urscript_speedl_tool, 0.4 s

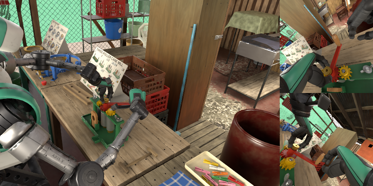R 11 603 973, -4 77 63, -5 -63 77, 8, tips 15 36 124, 23 58 125, 7 59 125, -10 40 66, -21 39 60. L -132 640 1030, 1 100 -2, -51 -1 -86, 27, tips 15 -26 125, 24 -68 125, 6 -68 126, -10 -40 66, -21 -39 59. Base. Camera 840, 4 49 87, 100 -8 0

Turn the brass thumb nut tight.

speedl(in_tool([0.000, 0.000, 0.000, 0.00, 0.00, 0.00]), a=5) # right
rq_move(234) # right
set_thumb([0.000, 0.000, 0.000]) # right
set_index([0.000, 0.000, 0.000]) # right
set_middle([0.000, 0.000, 0.000]) # right
set_ring([0.000, 0.000, 0.000]) # right
set_little([0.000, 0.000, 0.000]) # right
speedl(in_tool([-0.001, 0.000, 0.000, 0.00, 0.00, 0.83]), a=5) # left
rq_move(234) # left
set_thumb([0.004, -0.038, -0.012]) # left
set_index([-0.002, 0.020, -0.003]) # left
set_middle([0.000, 0.015, -0.007]) # left
set_ring([0.000, -0.001, -0.006]) # left
set_little([0.001, 0.000, -0.006]) # left
set_base([0.000, 0.000, 0.000])
